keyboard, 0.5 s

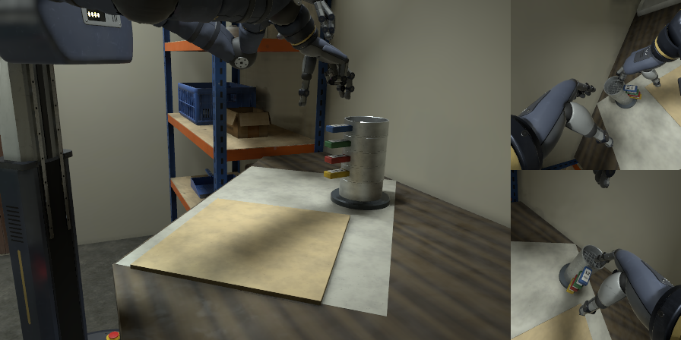R 153 88 942, 9 99 10, 88 -12 45, 96, tips 15 -10 124, 24 104 125, 6 104 125, -10 40 66, -21 39 60. L 118 -48 1079, 0 100 0, -95 0 32, 96, tips 15 12 123, 21 -106 124, 4 -106 125, -13 -107 122, -28 -104 102. Camera 348, 0 26 96, 100 -1 0

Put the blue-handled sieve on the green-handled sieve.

R> a49 r8 s25
